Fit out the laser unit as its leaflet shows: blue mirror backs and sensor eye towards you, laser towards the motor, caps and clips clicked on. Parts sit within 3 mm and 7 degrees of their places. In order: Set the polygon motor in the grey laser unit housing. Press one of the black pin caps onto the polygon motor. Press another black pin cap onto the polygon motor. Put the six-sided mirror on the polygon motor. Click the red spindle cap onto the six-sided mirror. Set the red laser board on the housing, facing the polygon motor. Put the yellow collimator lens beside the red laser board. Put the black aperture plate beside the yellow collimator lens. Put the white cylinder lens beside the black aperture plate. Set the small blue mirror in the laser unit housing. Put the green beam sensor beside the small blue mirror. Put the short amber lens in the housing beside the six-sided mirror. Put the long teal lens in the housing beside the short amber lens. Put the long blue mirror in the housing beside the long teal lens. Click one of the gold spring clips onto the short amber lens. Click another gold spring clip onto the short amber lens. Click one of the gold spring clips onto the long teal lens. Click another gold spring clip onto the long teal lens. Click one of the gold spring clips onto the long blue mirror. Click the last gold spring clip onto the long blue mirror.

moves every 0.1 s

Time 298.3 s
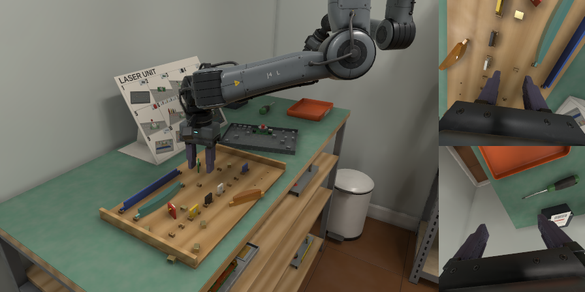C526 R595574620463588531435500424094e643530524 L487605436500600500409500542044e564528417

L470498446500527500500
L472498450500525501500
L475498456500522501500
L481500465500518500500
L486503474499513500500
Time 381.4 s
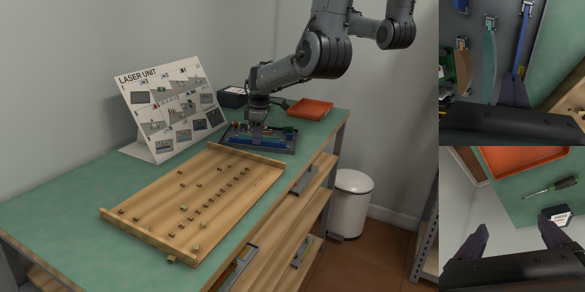C526 R594574620463588531435500424094e643530524 L532619503500600500472500404004e555529423

hold
L500500500
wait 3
L500500500500500500510
L500500500500500500506
hold
hold
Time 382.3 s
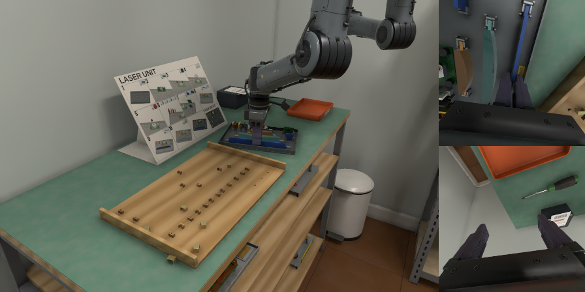C526 R594574620463588531435500424094e643530524 L532619503500600500472500404010e555529423

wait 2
L500497500
L500489500
L499481499
L498474496500499500500
L494474490500498500516
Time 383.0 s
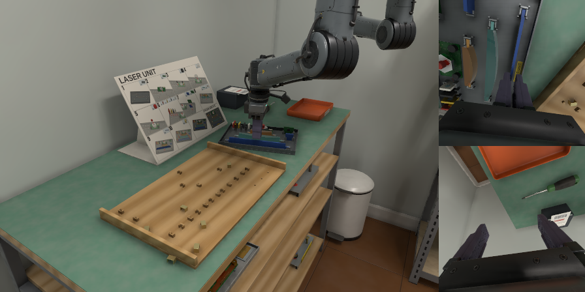C526 R594574620463588531435500424094e643530524 L532611502500600500473500404010e558528421

L486482480499496500500
L478491469499493500500
L473497460500491500500
L470499454500490500500
L467500453500490500500
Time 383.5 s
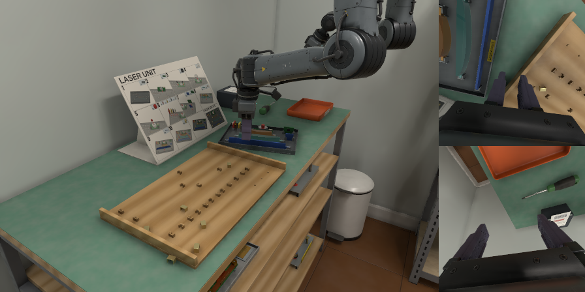C526 R594574620463588531435500424094e643530524 L520605484500600500486500401026e569527415

L469501456500491500500e513498499
L474502463500492500500
L480505471500494500500
L488511482499496500500
L493513491499498501500
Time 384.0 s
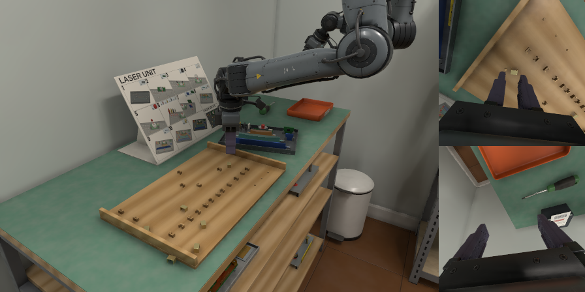C526 R595574620463588531435500424094e643530524 L508608466501600500499500400026e573526415

L497511497500499501500
L499507498
L501503500
hold
L500500500
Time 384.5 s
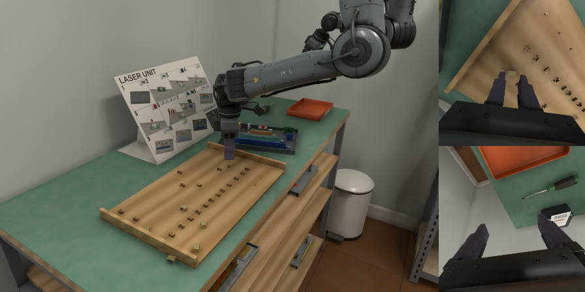C526 R594574620463588531435500424094e643530524 L507611465500600500500500400026e571526413

hold
L500502500500499500500
L501508501500497500500
L501512501500496500500
L500513500500497500500
L500512500
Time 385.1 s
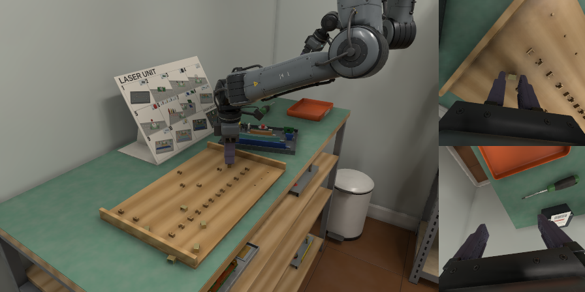C526 R594574620463588531435500424094e643530524 L507616465500600500505500400026e569526413

L500509500
L500505500
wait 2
L500500500500500500474
L500500500
hold
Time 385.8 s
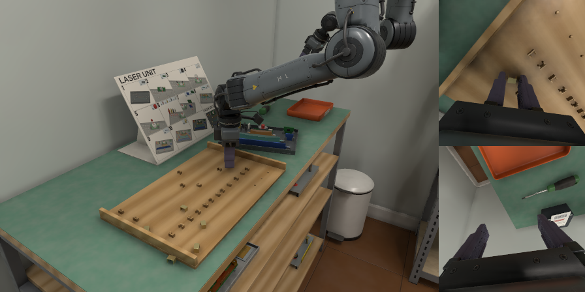C526 R594574620463588531435500424094e643530524 L507619465500600500505500400026e567526412

hold
hold
hold
hold
hold
L500490500
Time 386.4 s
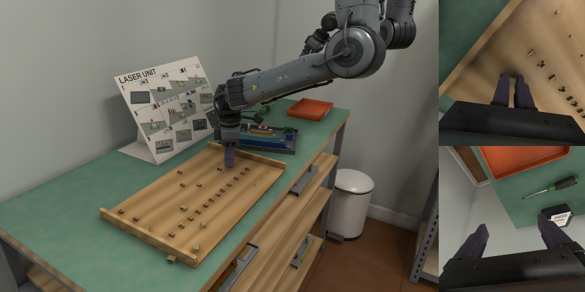C526 R594574620463588531435500424094e643530524 L507618465500600500505500400015e567526412

L501480501
L504474504
L508474509500502500500
L515482520500504500500
L523492530499505500500
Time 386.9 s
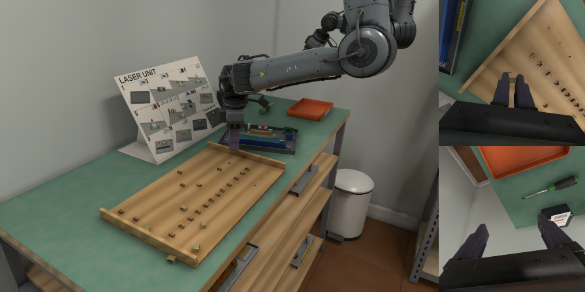C526 R594574620463588531435500424094e643530524 L512606472500600500501500400015e574526414

L531497539500506500500
L535499544500507500500
L537500547500508499500
L536500547501508499500
L537500547501508500500
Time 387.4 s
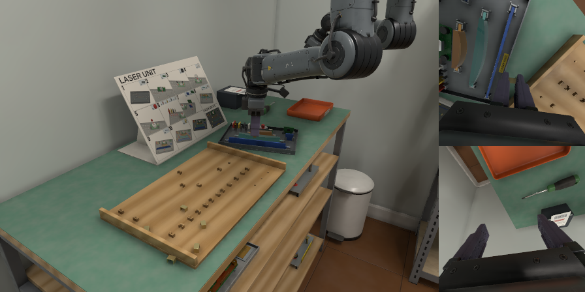C526 R594574620463588531435500424094e643530524 L531606496500600500487500401015e566527416

L537500546500508500500
L536500545500508500500e482506528
L534501543501507500500e486505531
L527505534501506499500e491503528
L520510525500504499500e495501524
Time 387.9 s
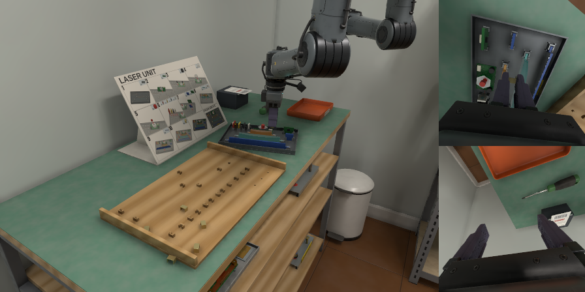C526 R595574620463588531435500424094e643530524 L548608518500600500474500403015e557530430

L510515514500502500500
L504518505
L501515500
L500509500
L500504501
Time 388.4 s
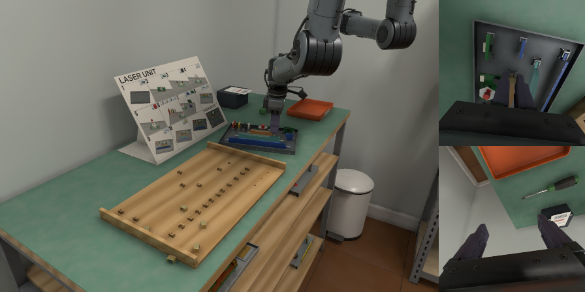C526 R594574620463588531435500424094e643529524 L550615521500600500473500404015e555530436

hold
hold
hold
L501501500
L501503500
L501505500
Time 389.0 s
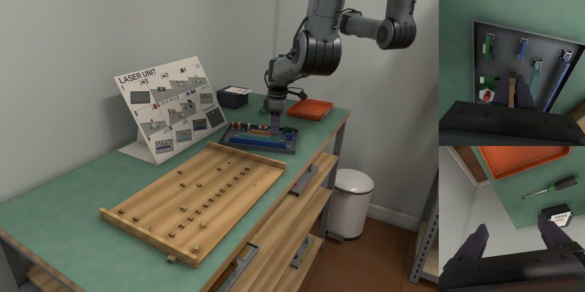C526 R594574620463588531435500424094e643529524 L551616521500600500473500404015e555530436

L500507500
L500508500
L500507501
L500506501
L500505501
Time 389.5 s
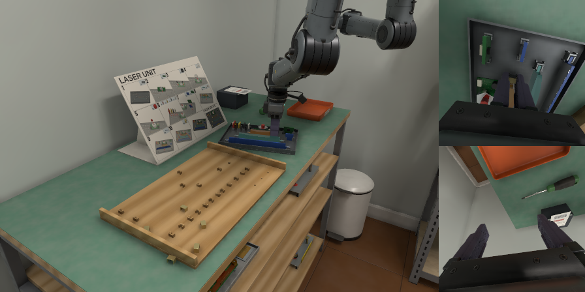C526 R594574620463588531435500424094e643529524 L550619521500600500473500404015e554530437

L500506500
hold
hold
L501500501
hold
hold
